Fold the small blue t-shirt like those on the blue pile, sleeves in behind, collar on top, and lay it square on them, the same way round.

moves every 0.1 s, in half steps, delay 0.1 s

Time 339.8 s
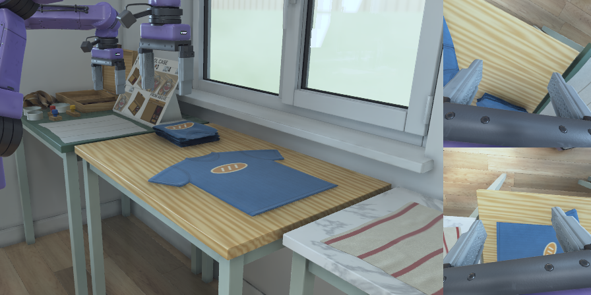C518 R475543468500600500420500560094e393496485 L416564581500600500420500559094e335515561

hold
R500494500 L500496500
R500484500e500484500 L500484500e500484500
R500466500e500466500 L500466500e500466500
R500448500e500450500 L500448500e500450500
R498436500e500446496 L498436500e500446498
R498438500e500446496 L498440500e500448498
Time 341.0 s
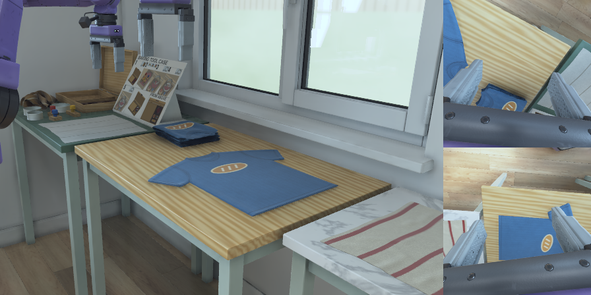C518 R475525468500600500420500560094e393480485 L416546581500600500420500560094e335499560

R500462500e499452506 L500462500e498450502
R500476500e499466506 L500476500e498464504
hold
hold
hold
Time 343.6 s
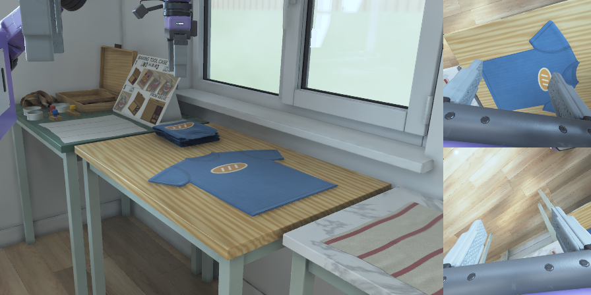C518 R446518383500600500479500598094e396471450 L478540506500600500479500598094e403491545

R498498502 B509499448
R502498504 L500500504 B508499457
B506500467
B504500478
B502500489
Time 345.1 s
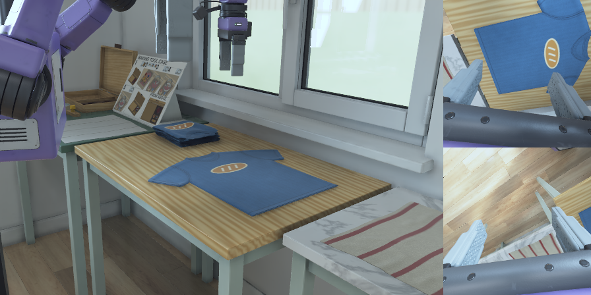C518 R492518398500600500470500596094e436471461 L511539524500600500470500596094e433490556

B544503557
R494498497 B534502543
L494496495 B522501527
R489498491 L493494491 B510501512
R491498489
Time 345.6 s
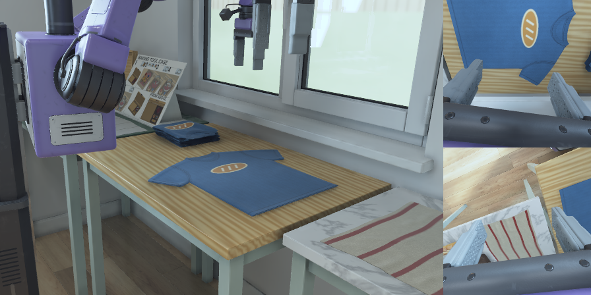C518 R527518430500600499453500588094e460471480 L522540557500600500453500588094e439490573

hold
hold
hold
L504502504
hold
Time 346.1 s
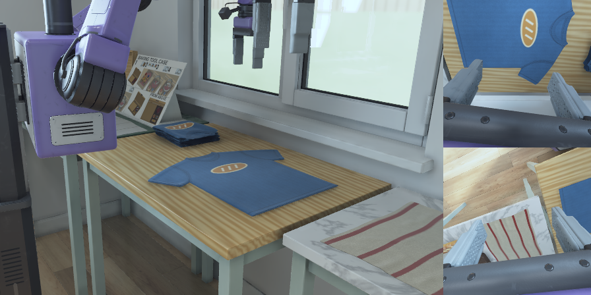C518 R526518429500600500453500588094e460471480 L522539556500600500453500588094e440490573

hold
R498500498
hold
hold
R502508518500494500470 L489508505500506500470 B500500500
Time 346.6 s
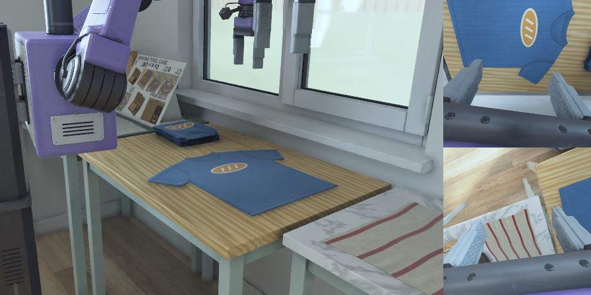C518 R526518429500600500453500588094e460471480 L522539557500600500453500588094e440490573

R505514533500486500500 L479514510500510500500
R505522549500480500500e482502516 L467518513500516500500
R507524555500476500500e475498508 L462522516500518500500
R508528561500474500500e468492497 L460526518500520500500
R510532563500472500500e470492495 L460528518500522500500
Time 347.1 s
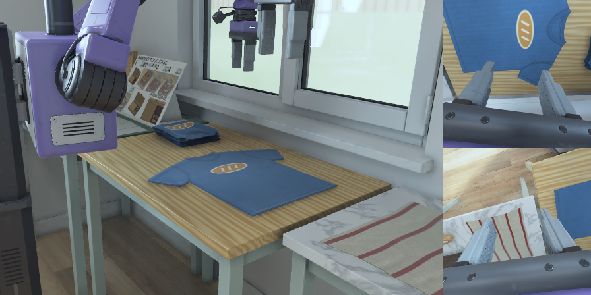C518 R528521436500600500444500583064e457471482 L517542559500600500460500592064e435487577

R509536565500470500500e471492491 L458530516500524500500
R509540567500468500500e477494494 L456532518500526500500
R511542569500466500500e479492486 L454536519500526500500
R511544571502464500500e487494493 L454538519500528500500
R511548571502464498500e492500501 L454540517500528502500
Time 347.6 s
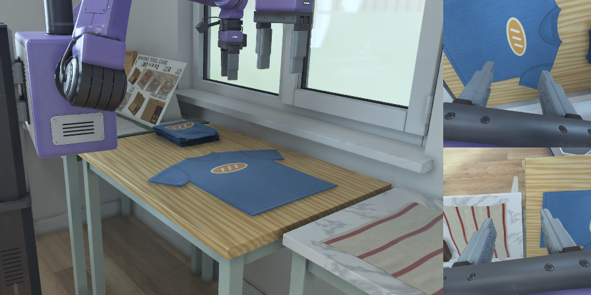C518 R530529451500600499426500568064e452470481 L508549563501600500478500597064e428483585

R511552569502462498500e499504510 L454542517500530502500
R511554569500462500500e502500498 L454544517500530502500
R509556567500460500500e507498493 L456544518500532500500
R509558565500460500500 L456546516500532500500
R508562563502460500500 L458546514500532500500
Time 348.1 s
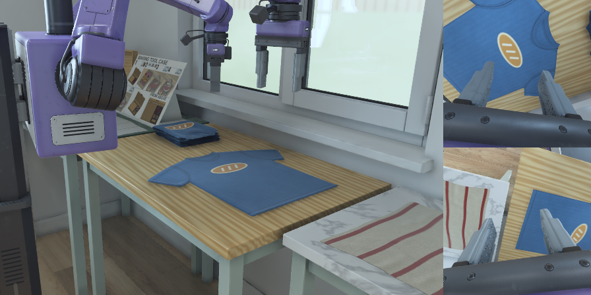C518 R532541466500600499410500543064e451470480 L498559567500600500501500600064e422483595

R508564561500458500500 L460548514500532500500
R508566557500458500500e523500490 L463550512500532500500
R509568553500458498500e527500487 L465550513500532500500
R507568551502460498500e531502491 L465550509500532502500
R506570545502460500500e534510505 L467548507500532502500
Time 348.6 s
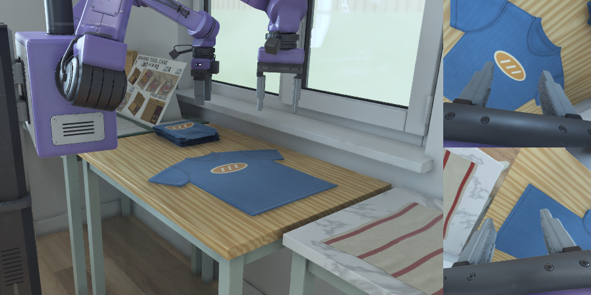C518 R534555480500600499401500513064e456470480 L489570570500600500525500597064e417486603

R506570543500460500500 L469550507500532500500
R506572539500460500500 L473550507500532500500
R504570537500460500500 L477550506500530500500e501526528
R503570530502462500500 L480548502500530500500
R503570526500464500500 L482546502500528500500
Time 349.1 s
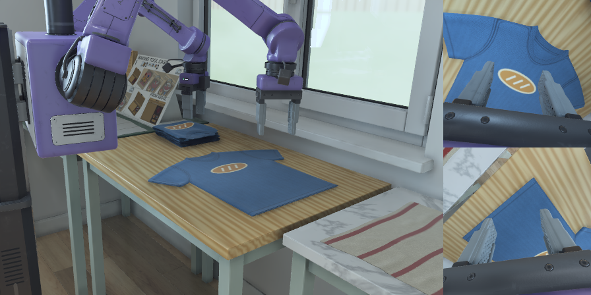C518 R536571489499600499402499482064e464473482 L483581571500600500548500588064e417490609

R504568524500466498500 L482546502500528500500
R504566522500466498500 L484544500500526500500
R502562518502468498500e535522508 L486542501500526500500
R501560514502470500500 L488540499500524500500
R501558510500474500500 L492536499500522500500
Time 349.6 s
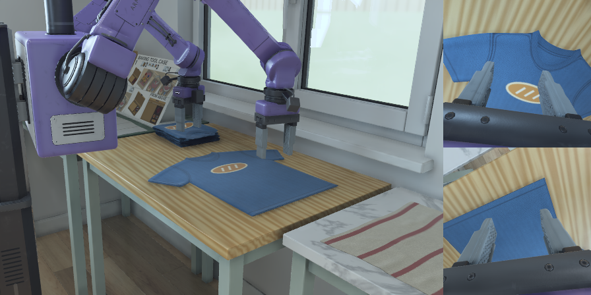C518 R536586495500600500410500456064e473477483 L479591572500600500566500575064e418496613

R501554510500474500500 L492534497500520500500
R501548510500476500500 L494530497500518500500
R499542506500480500500 L494528497500516500500e509520509
R500526504500488498500 L496518498
L498508500
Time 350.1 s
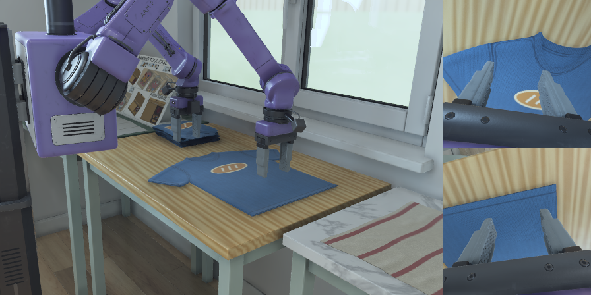C518 R537598497499600500420499439064e481482484 L477599571500600500577500564064e420500615

R500502500
R500500500500500500500
hold
R500500500
R500502500 L500502500
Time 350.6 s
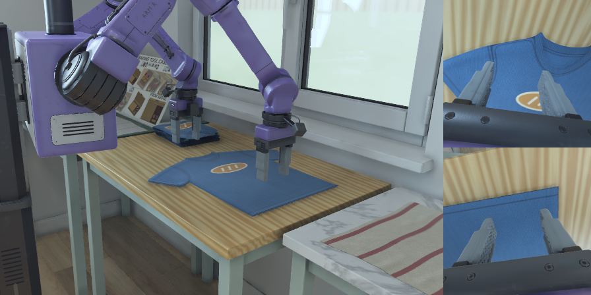C518 R537600497500600500422500437064e481483484 L477600571500600500578500563064e421501615

R498510500 L500512502
R498522500 L498524502
R498534500 L500536504
R498542498 L500542502
R498546498 L500544502
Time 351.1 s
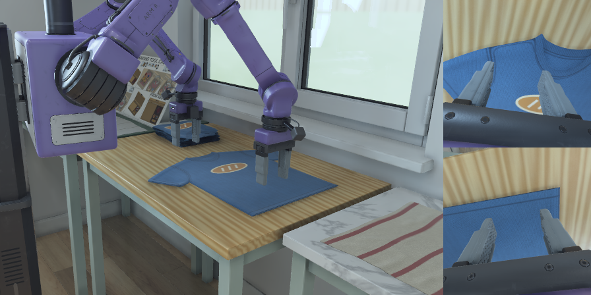C518 R536603497500600500422500437064e483484485 L477603571500600500578500563064e422502615

R496546498 L500544502
R496542500 L498542504502502500500e516524502
R498538500 L500540502
R500532500 L500534502
R500526500 L500526500500500498500
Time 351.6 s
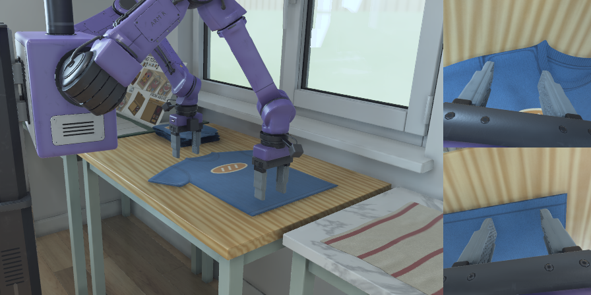C518 R536613497500600500422500437064e488490486 L477613572499600500578500562064e426507615

R500516500 L500516500
hold
L498502500
hold
hold
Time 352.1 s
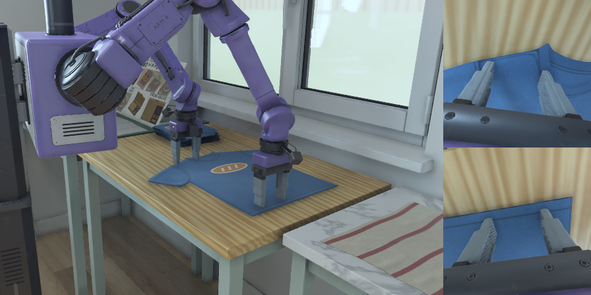C518 R536616497500600500422500437064e490492486 L477616572500600500578500562064e428509615

hold
R500502500 L500502500
R500504500 L500504500
R500506500 L500506500
R500506500 L500506500
R500506500 L500506500
R498506500 L500506500
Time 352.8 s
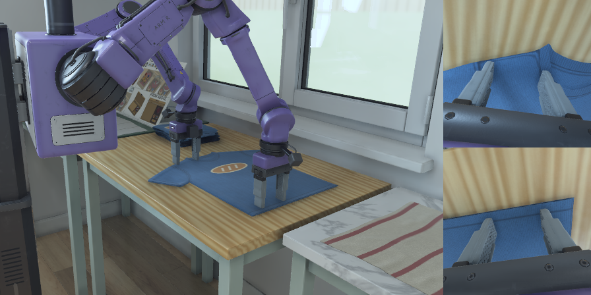C518 R536617497500600500422500437064e491492486 L477617572500600500578500562064e428509615

R498506500 L500506500
R498506500 L500506500
R500506500 L500506500
R500506500
L500504500
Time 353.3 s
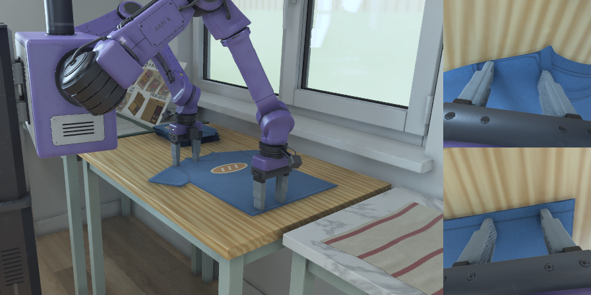C518 R536619497500600500422500437064e491493486 L477619572500600500578500562064e429510614

hold
hold
hold
R500504500
L500504500
hold
R500504500
hold
R500506500 L500506500
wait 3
R500504500502500500496 L500504500500500502496
hold
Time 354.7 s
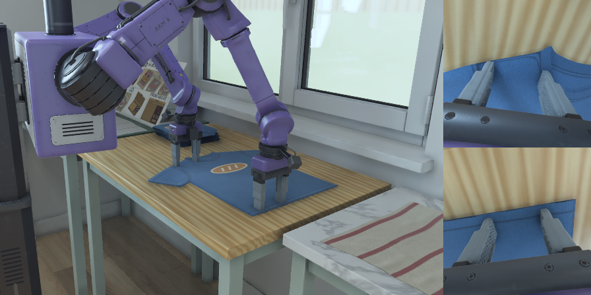C518 R536619497500600500422500437064e492494486 L477619572501600500578499562064e429510614

R500506500500500500496 L500506500500500500496
hold
R502506500500500502496 L500504500500500500496
R502504500
R502504500502500500496 L500506500500500502496
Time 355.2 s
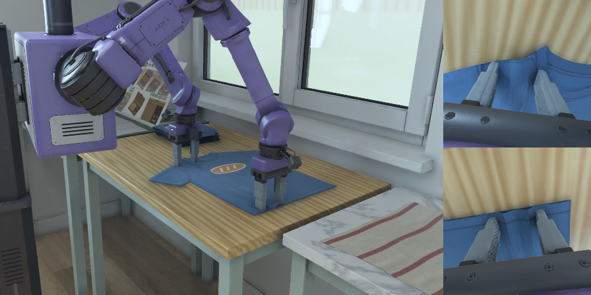C518 R536619497500600500422500437053e492494486 L477619572501600500578499562053e429510614

R502506500500500500500
R500506500500500500496 L500506500500500500496
hold
R500506500500500500496 L500504502500500500496
hold
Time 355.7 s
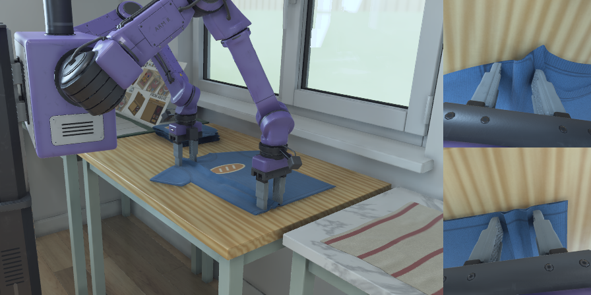C518 R536619497500600500422500437041e492494486 L477619572501600500578499562041e429510614

R502504500500500500496 L500506500500500502496
hold
R502506500500500500496 L500506500500500502496
L500506500500500500500
R500506500500500500496 L500506500500500500496
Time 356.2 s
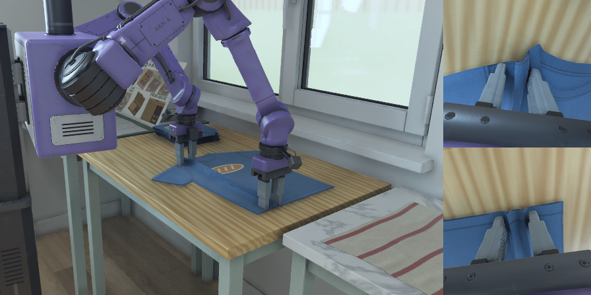C518 R536619497500600500422500437034e492494486 L477619572500600500578500562034e429510614

hold
R500506500500500502496 L500506500500500502496
hold
R502506500500500500496 L500506502500500500496
L500506502500500500500
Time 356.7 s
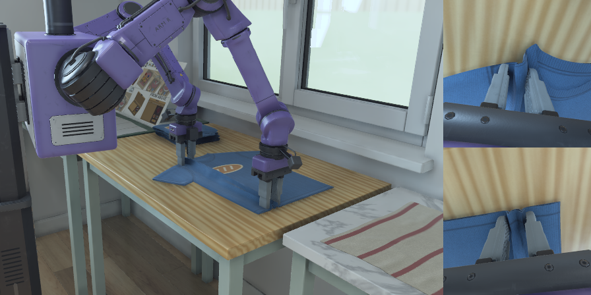C518 R536619497500600500422500437022e492494486 L477619572500600500578500562023e429510614

R500504500500500500496 L500504502500500500496
L500506500
R500506500500500502496 L500506500500500502496
hold
R500506500500500500496 L500506500500500502496
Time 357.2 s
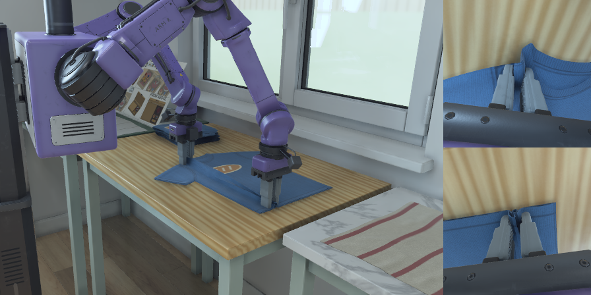C518 R536619497500600500422500437015e492493486 L477619572501600500578499562015e429510614

hold
R502506500500500500497 L500506500500500500497
hold
R502506500500500500497 L500506500500500500497
hold
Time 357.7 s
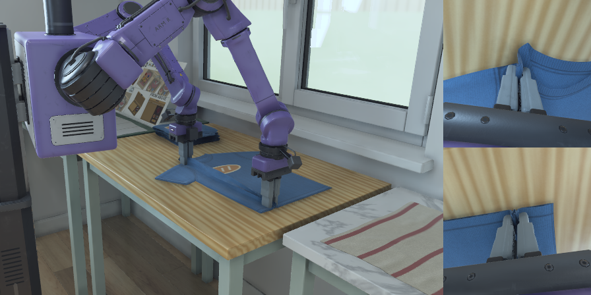C518 R536619497500600500422500437006e492494486 L477619572501600500578499562004e429510614

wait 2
R504496502 L502496502
R506488505 L506488505
R509476507 L507476507
R511470507 L509470509
R513464509 L509464511
